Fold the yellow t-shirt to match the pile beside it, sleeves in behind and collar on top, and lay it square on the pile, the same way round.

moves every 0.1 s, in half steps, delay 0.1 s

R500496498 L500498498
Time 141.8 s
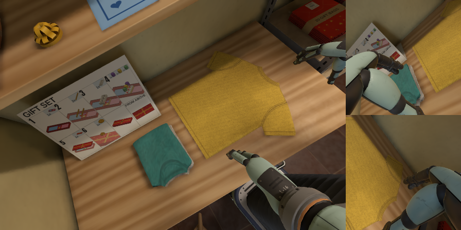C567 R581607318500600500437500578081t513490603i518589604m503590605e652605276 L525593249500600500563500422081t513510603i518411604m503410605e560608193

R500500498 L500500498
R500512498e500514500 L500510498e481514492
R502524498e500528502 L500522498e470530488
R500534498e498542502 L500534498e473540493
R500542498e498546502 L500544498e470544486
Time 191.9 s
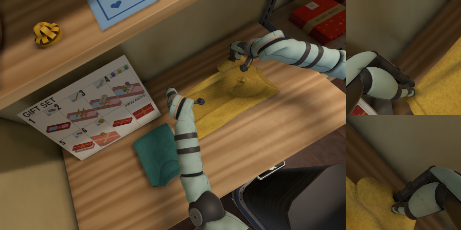C567 R538642364493599514451485586000t512532605i518542605m504542605e624619320 L474650325493599513548515414000t512466605i519457606m503459607e502617225

R502494498 L502494498e509488504
hold
hold
hold
hold
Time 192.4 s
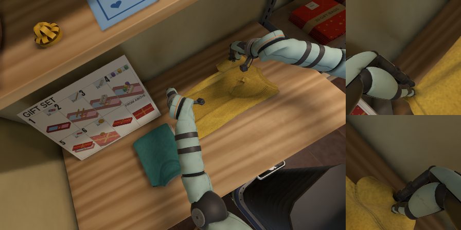C567 R538642364493599514451485586000t512532605i518542605m504542605e624617320 L474651325493599514548515414000t512466605i519457606m503459607e503616225

hold
L503494496
hold
R503492493502500502500 L503494496502500502500
R512484478505500505500 L506486491507500505500
R523480466509500506500 L509482485509500506500
R523482462509500506500 L509486483509500504500
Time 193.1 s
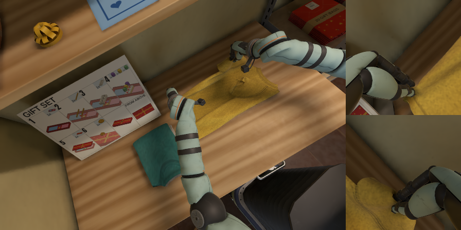C567 R540640361490598516452481586000t512532605i518542605m504542605e628620320 L475649324490598517548519414000t512466605i519457606m503459607e501618222

R523490464507500505500 L509490485507500503500
R523498466506500503500 L508496487506500503500
R521502465506500503500 L508498489506500503500
R521506465506500503500 L506502489506500503500
R520508467504500503500 L506502489506500503500
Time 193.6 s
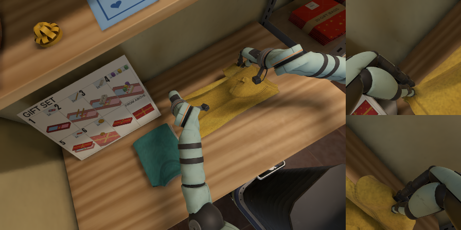C567 R545639352486596523453473584000t512532605i518542605m504542605e635627318 L476648321487596523547526416000t512466605i519457606m503459607e500622217

R520512469504500503500 L506504487506500503500
R520516469506500503500e520516491 L506506489506500503500
R518520471506500503500e520514491 L506508491506500503500
R517524475506500503500 L506510491507502503500
R514526478506500503500 L506512491506502503500
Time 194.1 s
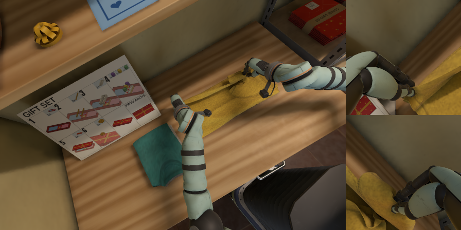C567 R551645343483594529454467582000t512532605i518542605m504542605e641632315 L478651318484594529546533418000t512466605i519457606m503459606e501626212

R512528480506500501500 L505512493506500503500
R511530484506500503500 L505514493506500503500
R508528487506500503500 L505512495506500503500
R505514493 L503506496504500503500
hold
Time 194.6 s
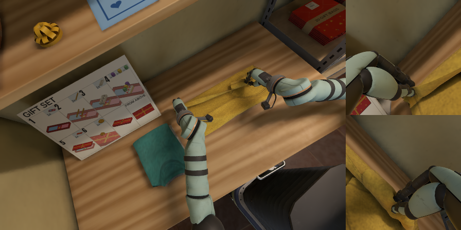C567 R553653340481593533455462581000t512532605i518542605m504542605e645636312 L479655317482593533545538419000t512466605i519457606m503459606e502630210

hold
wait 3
R500496500
L500496500
hold
hold
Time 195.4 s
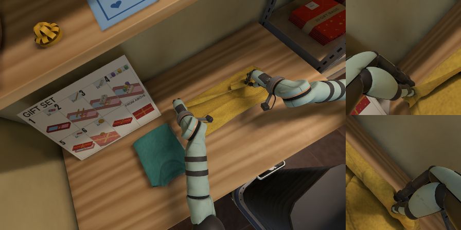C567 R553653340481593533455462581000t512532605i518542605m504542605e645636312 L478655317481593533545538419000t512466605i519457606m503459606e502630210

R503500496504500503500 L503498494504500503500
R505504493506500503500 L506500491507500503500
R508506491507500503500 L506504489507498503500
R508508491509500504500 L506506489507498505500
R505506493509500506500 L506504491509500506500
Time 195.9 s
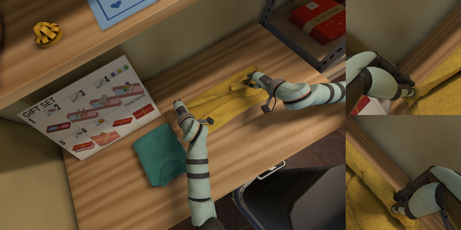C567 R554654339479591537456457579000t512532605i518542605m504542605e647638310 L479656316479591537545543421000t512466605i519457606m503459606e503633207

R505504493507500505500 L505504493507500503500
R503502494
L503498496502500500500
hold
L500498498
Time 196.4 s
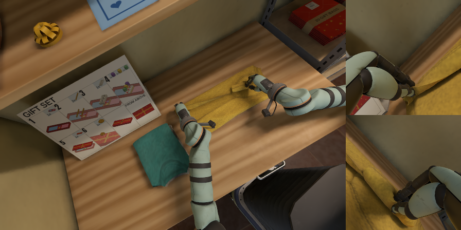C567 R554656338477588541457453577000t512532605i518542605m504542605e649639310 L480657315477588541544547423000t512466605i519457606m503459606e504635205

hold
hold
R503498496t506538477i496474484m501488492e499496506 L503496496t506460475i495527483m502514490
R505498495t503520490i498490494m500500497 L503498494t503478489i498512494m500502496
R505498495t501494499i499512500m500516500 L503498494t501505498i499492499m500488499
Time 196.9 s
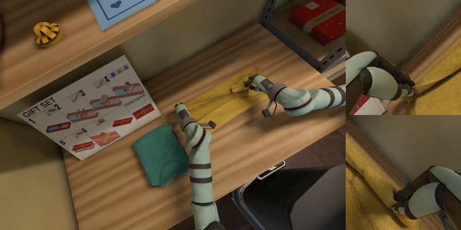C567 R554656338477588541457453577000t511532605i518542605m503542605e649638310 L480658315477588541544547423000t512466605i519456606m503458606e504636204

R505498493t501483500i500521500m501521501 L503498494t500516499i499482500m501484499
R505498493t502480500i501523499m500520500 L503498494t500519499i497481499m501483499
R503498493i501516500m500512500 L503498494t500517500
R503498493t500494500i500506500m500504500 L503498494t500507500i499495499m500495500
R505498493i500500501 L503498493t500501500i500500501
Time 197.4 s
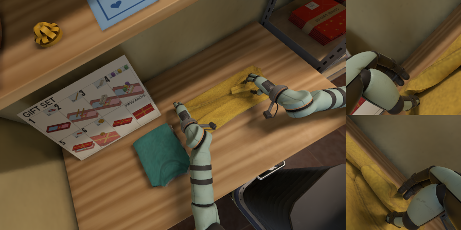C567 R555656336477588541457453577038t513514604i518565605m503564605e650639309 L480658314477588541544547423032t512483604i518438605m503439605e504636203

R505498495 L503500493t500499501i500502501
R505498495i500499500 L503500494
R503498493 L503498494500502502500
R503498493 L503498494
L503498496500500500500
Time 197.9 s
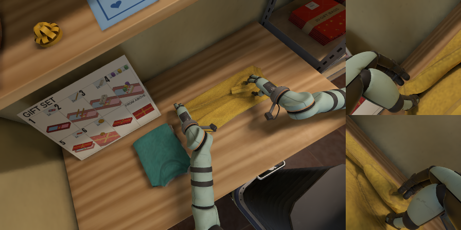C567 R556657335477588541457453577036t512515604i518564605m504564605e651640309 L481658312477588541543547423028t513480604i518440606m503439605e504637202

L502498498t500503500
Lt500504500
hold
Lt500505501
R500498498500500498500 L500498498498500500500
R500496500495502495500 L500496498494500497500t500505501
R500494500487502494500 L502496498491500494500e490482510
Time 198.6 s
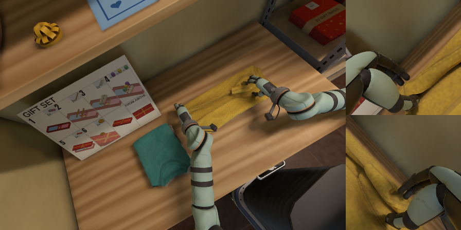C567 R556657335479589539456455578036t512515604i518564605m504564605e650640308 L481658312478589539544545422029t513481605i518440606m503439605e504636202

R500494498483500491500 L500496500489500494500
R502494498484500489500 L500496498487500494500t500505500
R503494496482500488500 L503494496485500491500
R503494496478500488500e480492507 L503494496483500491500t500503500
R503494494476500487500 L503494494483500491500
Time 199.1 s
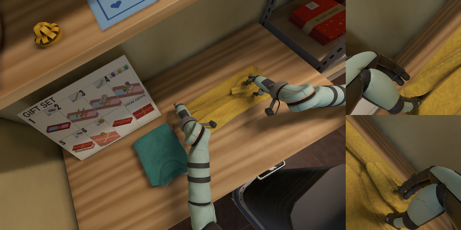C567 R557656334488597522453475584037t512515604i518564605m504564605e646639309 L481658311484595527546531417033t513485605i518440606m503439605e501631206

R503494493478500488500 L505494493484500489500t500498500
R506494489480500488500 L505492493482500488500t500497500
R512496482480500488500 L508494489480500488500
R520498469485500491500 L512496482483500491500t500498500
R522496459491498494500 L515494474487500494500
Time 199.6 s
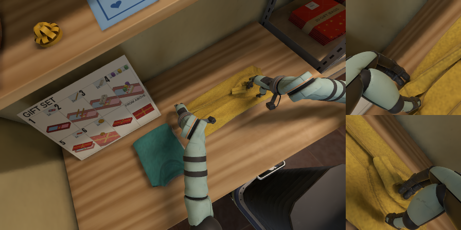C567 R560656329498600504451496587037t512515604i518564605m504564605e642640307 L483658308494599510549512413031t513483605i518440606m503439605e500627209

R516486456496494497500 L518492471489502494500t500499500
R508478459500490500500 L518488471491506494500
R499470463502486500500e493496505 L515478476494512497500
R490466466502480500500 L511470486496516497500
R483468468502476500500 L507470493498520500500
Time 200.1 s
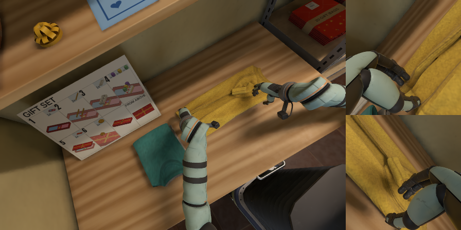C567 R560650318498600503441496581037t512515604i518564605m504564605e641641306 L487654302498600504541504409030t513482605i518440606m503439605e497626206

R481474470500474500500 L503472496498522500500
R479476470500474500500 L502472500500524500500
R477476469500476500500 L502474500500522500500
R477478469498476500500 L502476500500522500500
R477482471498476500500 L504478501500522498500
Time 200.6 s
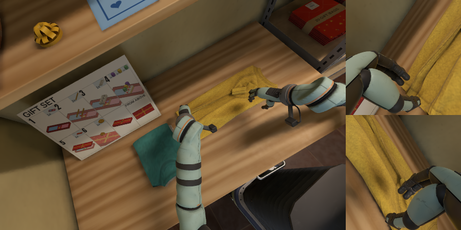C567 R554644310498600503424497564037t512515604i518564605m504564605e636638308 L488647302499600503521504402030t513482605i518440606m503439605e494622206

R475484471500478502500 L504478501500520498500
R475486473500480502500 L504480503500518500500
R474488475500482500500 L504484503500516500500
R476490477500484500500 L504486501500514500500
R478490478500484500500 L504486501500514500500
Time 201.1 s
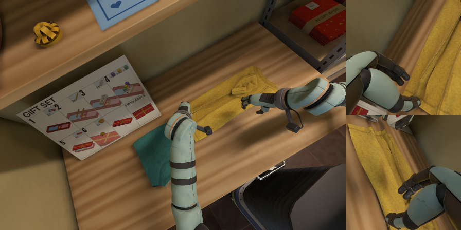C567 R546642304498600503413497549037t512515604i518564605m504564605e630636309 L488643303500600504504503400030t513482605i518440606m503439605e493619207

R483492481500488500500 L504488501500510500500
R494496491498494502500 L502492500500506500500
hold
hold
R502496498
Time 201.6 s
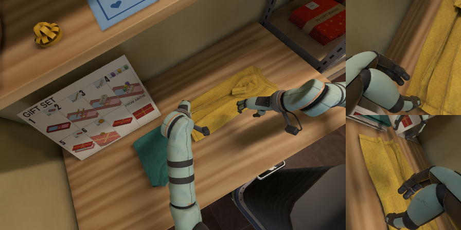C567 R544641301497600502410497544037t512515604i518564605m504564605e628635309 L488642303500600503499503400030t513482605i518440606m503439605e493618208

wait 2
B500501499
R500496498500498500500 L501496496500498500500 B500502497
L499498492500496500500 B500503495
R499498496502496500500 L498498487 B501505492
R497498493 L499496486500496500500 B501506490
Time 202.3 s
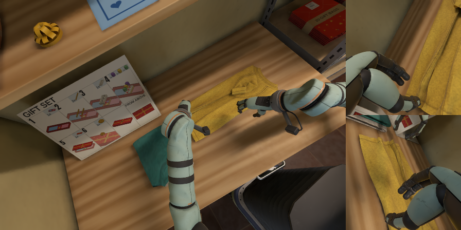C567 R544641301497600502410496543037t512515604i518564605m504564605e628635308 L489642303500600503499503400030t513482605i518440606m503439605e492618208

R495496495500496500500 L497498485500494500500 B501508487
R497496495500494500500 L497496483500494500500 B501509485
R497498493500492500500 L496496479500494500500 B501510483
R496498491500492500500 L496498477500492500500 B501511482
R496496491500492500500 L496496477500492500500 B501512481
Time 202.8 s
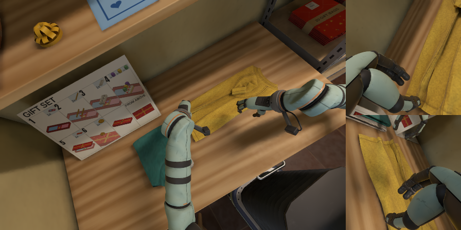C567 R544641301497600502410496543037t512515604i518564605m504564605e629635304 L489642303500600504499504400030t513482605i518440606m503439605e486619207

R495496493500492500500 L492496476500492500500 B501513479
R493498493500492500500 L493498474500490500500 B502514478
R494498491500490500500 L495498475500490500500 B502514478
R494496491500490500500 L495498475500492500500 B502514477
R496496491500490500500 L495496475500492502500 B502514477
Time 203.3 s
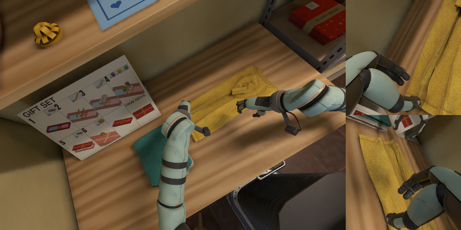C567 R544641301497600502410497543037t512515604i518564605m504564605e630634299 L488642303500600504499504400030t513482605i518440606m503439605e478619208

R496496491500490500500 L495496475500490500500 B501514478
R495498493500492500500 L497496475500492500500 B501514478
R496496491500492502500 L497496475500492500500 B502513479
R495496493500492502500 L494498477498492500500 B502512480
R497498495500494500500 L495498481498492500500 B501511481
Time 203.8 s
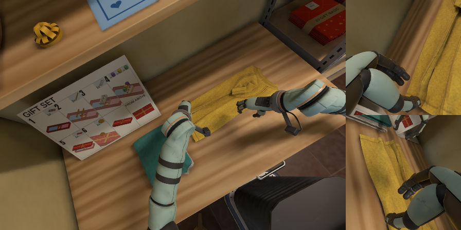C567 R544641301497600502410496543037t512515604i518564605m504564605e631634294 L488642302500600504500504400030t513482605i518440606m503439605e470619209

R497498493500494500500 L497496481500494500500 B501510483
R499496494500494500500 L499494482500494500500 B501509485
R499496496500494500500 L499496486500494500500 B501508487
R499498496500496500500 L498498487500496500500 B501507489
R501498496500496500500 L500498490 B500506492
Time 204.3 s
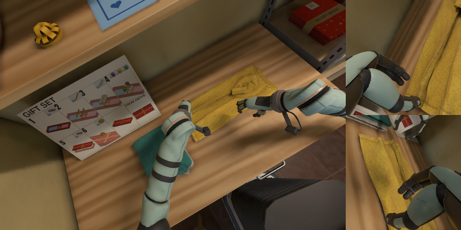C567 R544641301497600502410497543037t512515604i518564605m504564605e631633290 L488642303500600504499504400030t513482605i518440606m503439605e465619211

R500496498 L501496494500498500500 B500504494
hold
L502496498
R504498499
L502496498
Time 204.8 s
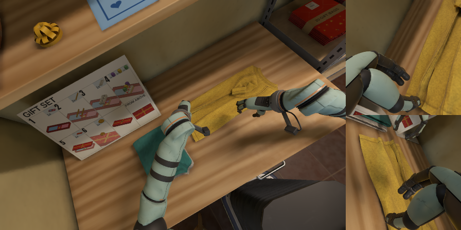C567 R544641301497600502410497543037t512515604i518564605m504564605e631633290 L489642303500600504499504400030t513482605i518440606m503439605e464619211

hold
hold
R489496496500496500500t500499500i500501500m500501500 L500496502500504500500t500504500i500496500m500496500
R475498491500492500500 L497496506500510500500
R465498489500488500500 L496498509500512500500
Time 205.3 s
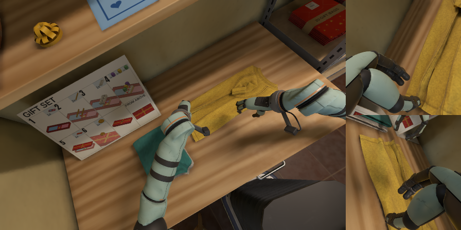C567 R542641301498600502409497541037t512515604i518564605m504564605e628633290 L488642303501600504497504400033t513484605i518438606m503438605e464619211

R461498489500486502500 L496498509500514500500
R460498486500486502500 L496498509500516500500
R456498486500486500500 L494500511500518502500
R454500485500484500500 L494502511502518500500
R454500485502482502500 L496502511502520500500
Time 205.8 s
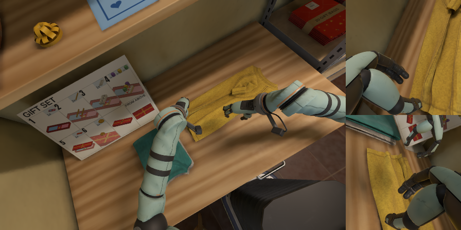C567 R528642297498600501404498527038t512514604i518565605m504565605e618630289 L486643307501600504480504402038t513486605i518436606m503435605e464619214

R454502485502482502500e465482500 L496502511500520500500
R454504485500482502500e470472509 L496502511500520500500
R454504485500480502500e469466513 L496504511500520502500
R456504486500480502500e470464511 L496506511500522502500
R458504486500482502500e468464506 L496506509502522500500
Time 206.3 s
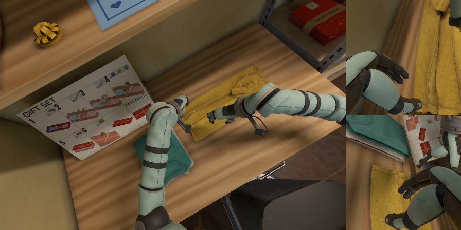C567 R515644294497600501400497509038t512514604i518565605m504565605e609622291 L484645311501600503460503408038t513486605i518436606m503435605e466618218

R459506488500482502500e467468502 L497506507502520500500
R463506489500482502500e467478494 L499508508500520500500
R466506488500482502500 L499508508500520500500
R468508488500484502500 L499510508500518502500
R471512491500486502500 L499512506500518502500
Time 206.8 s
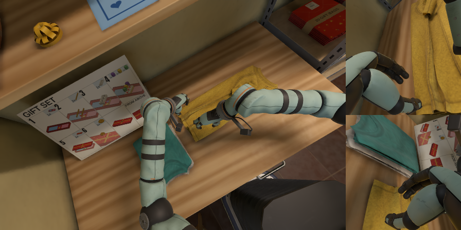C567 R504646291497600500400497493038t512514604i518565605m504565605e600616289 L483648313502600503445504417038t513486605i518436606m503435605e469619222

R475516491500486500500 L499514504500516500500
R479522492502488500500 L501514504500514500500
R483522493502490502500 L502514502500512500500
R487518494500492502500 L502512502502510500500
R495510495 L502504500
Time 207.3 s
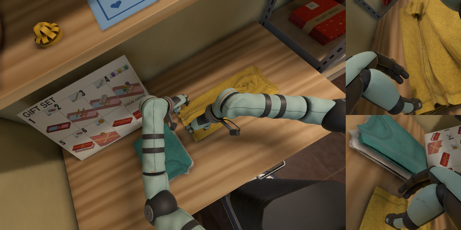C567 R497653289497600499402497481038t512514604i518565605m504565605e593616284 L482654315503600503433504426038t513486605i518436606m503435605e471620226

L502498498500502502500
R502496498
hold
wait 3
R504496499
hold
